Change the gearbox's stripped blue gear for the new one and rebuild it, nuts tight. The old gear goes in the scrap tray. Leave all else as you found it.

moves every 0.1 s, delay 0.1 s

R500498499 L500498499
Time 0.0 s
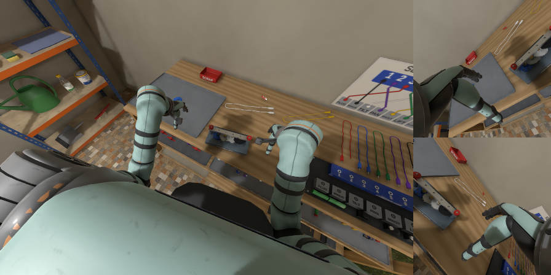C559 R560616317500600500534500594080t513490603i518589604m503590605e557622242 L473616345500600500466500406080t513510603i518411604m503410605e439623278 E520558

hold
Ri501500500
Rm501500500
Ri502500500m502500500
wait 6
Li501500500
Lm501500500
Li502500500m502500500
hold
hold
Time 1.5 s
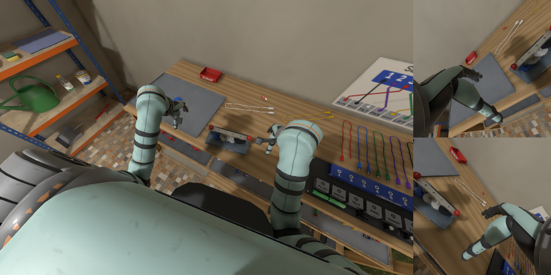C559 R560616317500600500534500594080t513490603i520589604m505590605e557622242 L473616345500600500466500406080t513510603i520411604m505410605e439623278 E520558

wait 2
R501497499i500499500 L502498498i500501500
R502488504500496500500t500506501i500491501m500494500e504497511 L508494498500501500500t500494501i500509501m500506500e497498507
R502479509500493500500t500511501i500486501m500488500e508492521 L517488497500503500500t500489501i500514501m500512500e495495516
R504474511500492500500t500512501i500486501m500488500e510489526 L530481497500506500500t500488501i500514501m500512500e501491527
R504472512500492500500t500512500i500488500m500488500e511487528 L540476496500508500500t500488500i500512500m500512500e508488534
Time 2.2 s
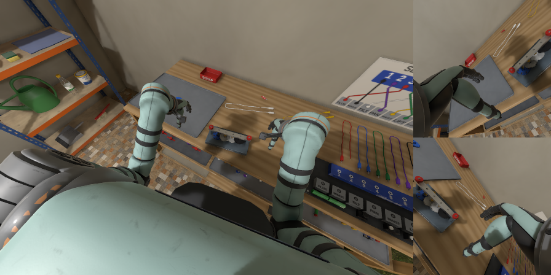C559 R561608320500600500526500597066t513499605i520576606m505580605e559619250 L480611344500600500462500408066t513501605i520424605m505420605e439621285 E520558

R504472513501491500500t500511500i500489500m500488500e511486528 L537478496500507500500t500489500i500511500m500512500e511488532
R504472512501491500500t500512500i500491500m500488500e511485527 L530481496500506500500t500488500i500509500m500512500e515491523
R504473511500492500500t500506500i500495500m500493500e508484526 L526483495500505499500t500494500i500505500m500507500e516491519
R503475509500493500500t500504500i500497500m500495500e506484523 L527482495500506499500t500496500i500503500m500505500e507486525
R501484505501496500500t500503500m500497500 L534478495500507499500t500497500m500503500e502475538
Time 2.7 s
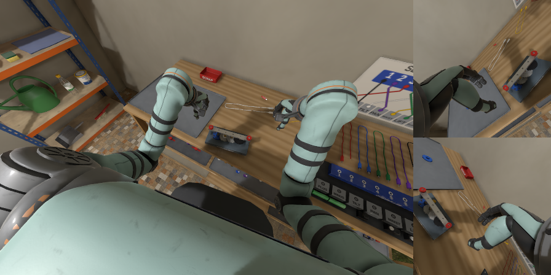C559 R562594327500600500510500600041t513512605i520565606m505566605e563610264 L498601343500600500451500413041t513488605i520435606m505434605e445614300 E520558

Ri500497500 L540475495500508499500i500503500e502466545
Rt501517497i499491498m500491498 L533479496500506500500t501483497i499509498m500508498e502468537
R501498498500500500500t500502500i500499500m500498500 L521485497500504500500t500498500i500501500m500502500e501477524
Ri500502500m500501500 L510492497i500498500m500499500e500489511
hold
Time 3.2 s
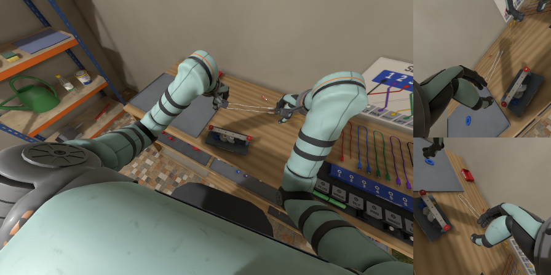C559 R563593328500600500509500600030t513519604i519561605m505561605e563610265 L512593341499600501443500418030t513481604i519439605m505439605e446600316 E520558

hold
hold
L500498499
hold
hold
R501497498
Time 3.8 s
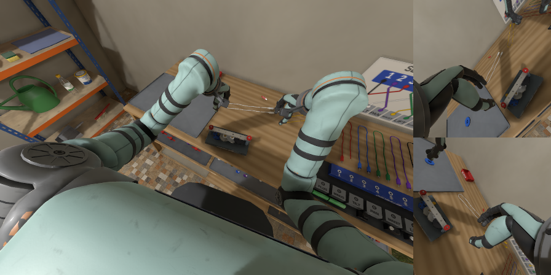C559 R563593328500600500509500600035t513516605i520563605m505564605e563610265 L512593341500600500443500418035t513484605i520437605m505436605e446600317 E520558

hold
hold
hold
R500500498 L500500499e495497504
R500505499e513506500 L501505499e484490513
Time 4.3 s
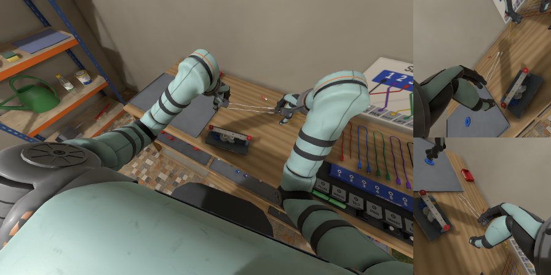C559 R563592328500600500509500600035t513516605i520563605m505564605e563610265 L512593341500600500443500418035t513484605i520437605m505436605e445599317 E520558

R500512499e523512500 L501512499e477488520
R500518499e524517501 L500517499e477491520
R500523500e525520500 L500522499499501499500e479496517
R501525500e523521499 L500524500e483499514
R501522499e516520501 L500521499e488502513
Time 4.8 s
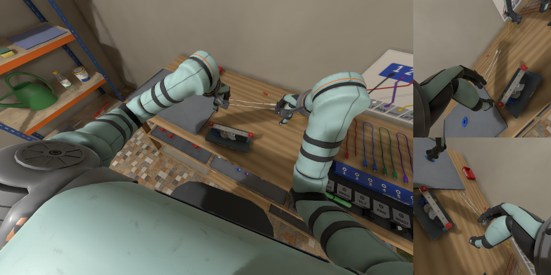C559 R562594326500600500509500600035t513516605i520563605m505564605e575610262 L512594339500600500443500418035t513484605i520437605m505436605e433587325 E520558

R500519499e513519503 L500519498e492503511
R500519498e514518503 L500519499e493504510
R499519498e516517503 L500518499e495505510
R500518499499500501500e518515505 L500518499e496506510
R501517499e520513505 L500517499e497506510
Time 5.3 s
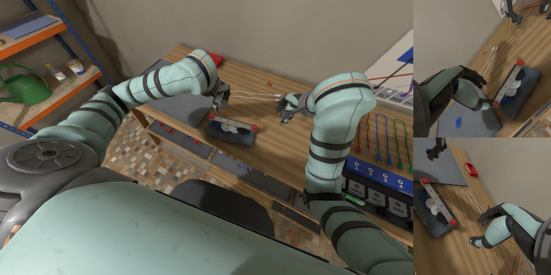C561 R561594322500600500509500600035t513516605i520563605m505564605e583608260 L510594336500600500443500418035t513484605i520437605m505436605e428577327 E520558

R501518499e521513504 L500518499e497505510
R500517499e523512504 L500518498e497505510
R500517498e525510505 L499517498e498504510
R499517498e528507505 L499517499e498502511
R500514498e531501507 L500514499e499500511
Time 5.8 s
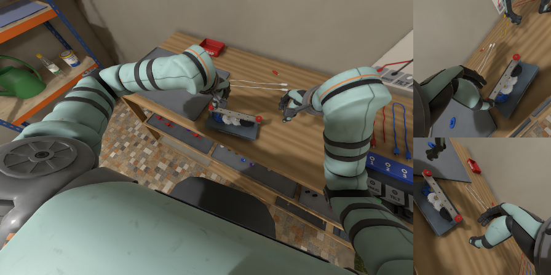C563 R559592317500600499509501600035t513516605i520563605m505564605e594601258 L508592331500600500443500418035t513484605i520437605m505436605e424567327 E520558

R500508498501500500500e530494508 L500508498e500495510
Re522489504 L500501498e499490506
R500497498 Le500492501
hold
L499500498500499500500
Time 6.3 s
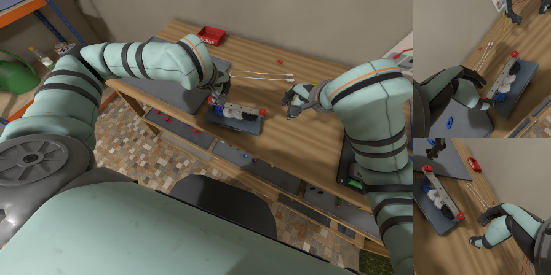C565 R558589314500600500509500600035t513516605i520563605m505564605e603591257 L507589327500600500443500418035t513485605i520437605m505436605e422557327 E520558

hold
hold
R500500500 B501508497
B502523491
B503535486
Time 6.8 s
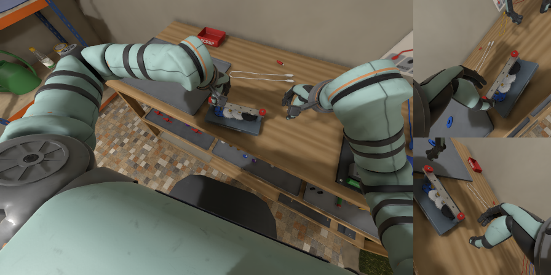C564 R557589314499600501508500600035t513516605i520563605m505564605e599592258 L507589328499600500443500418035t513485605i520437605m505436605e419557329 E520558

B503539485
B502534488
B501520493
hold
hold
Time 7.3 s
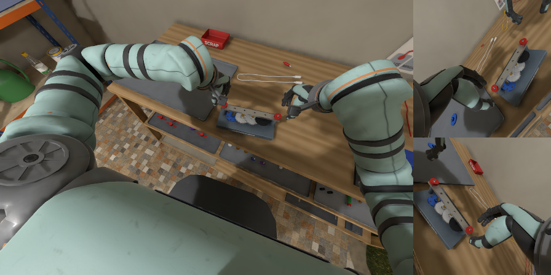C565 R559589314501600500509500600035t513516605i520563605m505564605e607592255 L509589327501600500443500418035t513485605i520437605m505436605e427557326 E520558

hold
hold
hold
hold
hold
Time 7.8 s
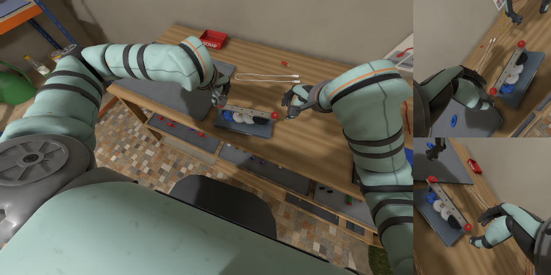C565 R558589314500600500508500600035t513516605i520563605m505564605e603592257 L507589327500600500443500418035t513485605i520437605m505436605e422557327 E520558

hold
hold
hold
E490495
E467484
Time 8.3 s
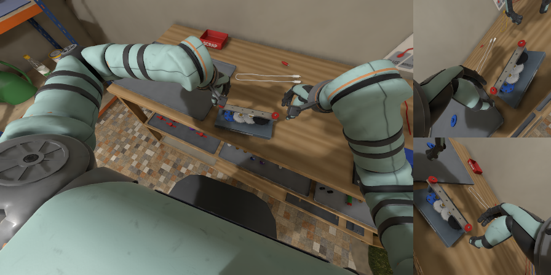C565 R557589314500600500508500600035t513516605i520563605m505564605e603592257 L507589328500600500443500418035t513485605i520437605m505436605e422557327 E520558

E441471
E428464
E437468
E461480
hold
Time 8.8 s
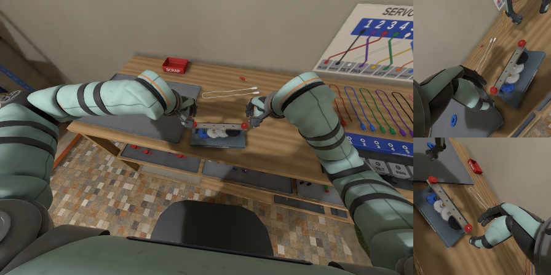C557 R532591325500600500479500598035t513516605i520563605m505564605e591594284 L479591323500600500470500405035t513485605i520437605m505436605e398559297 E503549

hold
hold
hold
hold
hold
R500501501500493500500e500505496 L500502501500509500500
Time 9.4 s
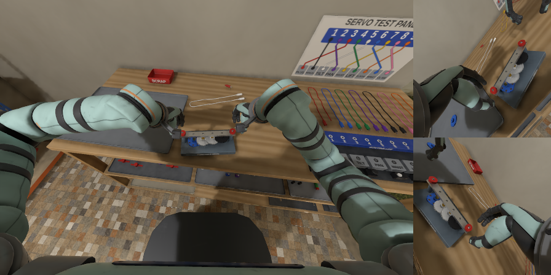C556 R528592326500600500475500597035t513516605i520563605m505564605e589594287 L476592322500600500474500404035t513485605i520437605m505436605e396560293 E501548

R500504503500485500500e501509492 L500507503500519500500
R499508507500474500500 L499514507500532500500
R499511510500464500500 L499519510500543500500
R499514512500458500500 L498521511500548499500
R499515513501455500500e487509497 L498521511500548499500
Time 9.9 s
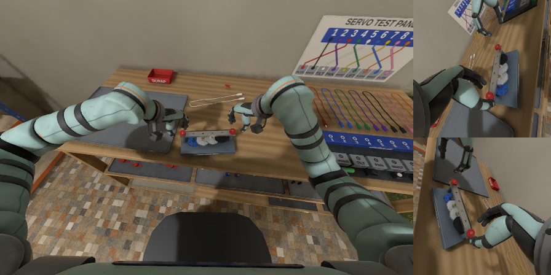C556 R528597331500600499428501570035t513515605i520563605m505564605e588601281 L476600326499600499420499440035t513485605i520437605m505436605e391570285 E501548

R500515513501455500500e485502504 L499521511501545499500e511519501
R500515513501456500500e487495511 L500520509501538499500e515517506
R500514510501462500500e489492513 L500514505501524500500e512511506
R500513508501470500500e490493511 L500509501501512500500
R500510504501482500500
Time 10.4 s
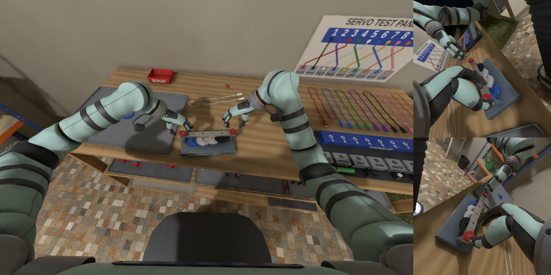C556 R527606337500600499400500501035t513515605i520563605m505564605e581599286 L475610330501600500400501494035t513485605i520437605m505436605e396578286 E501548

R500506500501493500500
R500502499501498500500
L500499499
hold
hold
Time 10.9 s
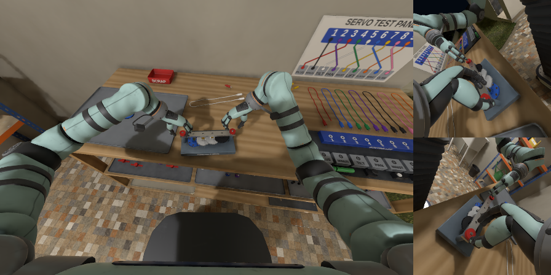C556 R527608338499600500400499494035t513515605i520563605m505564605e580600286 L475611330500600500400500494035t513485605i520437605m505436605e396578286 E501548

hold
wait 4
L500497499
hold
R500498498
hold
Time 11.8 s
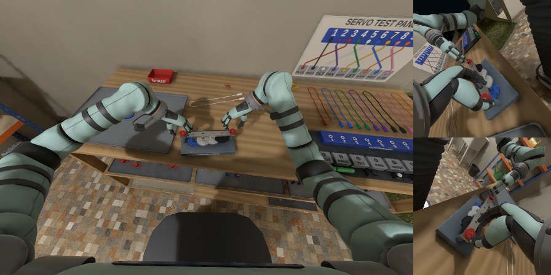C556 R527608338499600500400499494035t513515605i520563605m505564605e580600286 L475610330500600500400500494035t513485605i520437605m505436605e396578286 E501548

R500499499
hold
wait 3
R501503499500500499500 L501499505
R502508499 L502501511
R502511500 L503506511500501501500
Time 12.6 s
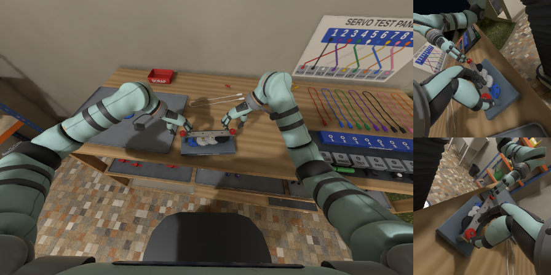C556 R527610338500600500400500494035t513515605i520563605m505564605e580600285 L475610332500600500400500494035t513485605i520437605m505436605e397578288 E501548

R501513500 L502510508
R501511500500500500500 L501510504500500500500
R500508499 L501509500
R500505498 L500506499
R500503498 L500504499
